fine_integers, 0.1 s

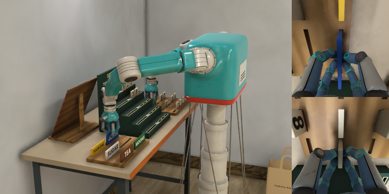R 463 -238 838, 0 0 -100, -72 69 0, 9, tips 0 -11 122, 11 0 122, 0 11 122, -11 0 122. L 455 332 840, 0 0 -100, 70 72 0, 11, tips 0 11 123, 13 0 123, 0 -14 123, -11 0 123. Base. Camera -454 2049 1618, 37 -88 -29, -92 -38 -1
46288,-23777,83824,-12264,28894,3,862,0,-1096,12205,1138,0,12238,0,1106,12224,-1144,0,12207,45509,33194,84000,11844,29089,-20,1088,0,1064,12285,1338,0,12321,0,-1364,12298,-1095,0,12304,0,0,0

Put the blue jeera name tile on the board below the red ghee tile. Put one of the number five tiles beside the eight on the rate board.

46237,-23114,86617,-12263,28886,12,0,0,358,11308,-939,0,10871,0,-936,10859,987,0,10831,45674,31867,87713,11850,29095,-28,0,0,-652,11308,-1151,0,10727,0,1170,10721,1060,0,10771,9,0,0
